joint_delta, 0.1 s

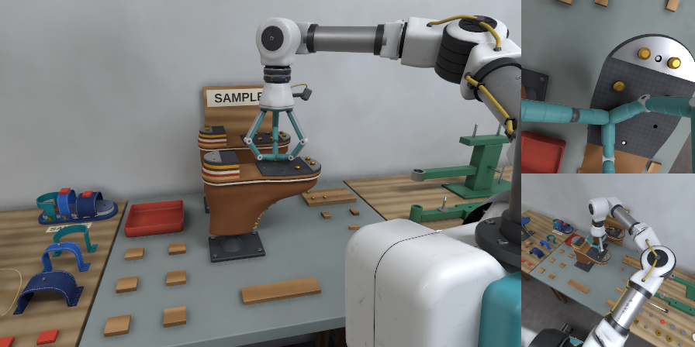R joints 129 23 -109 75 -64 91 69, 614 -41 193, 1 1 -100, -93 37 -1, 0, tips 0 -5 165, 6 3 165, -6 3 165. Torso joints 211. Base. Camera -76 247 485, 87 -32 -38, -34 -94 0

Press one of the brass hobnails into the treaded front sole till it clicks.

R501497499498500505499500t500505500i494496500m506496499 T499
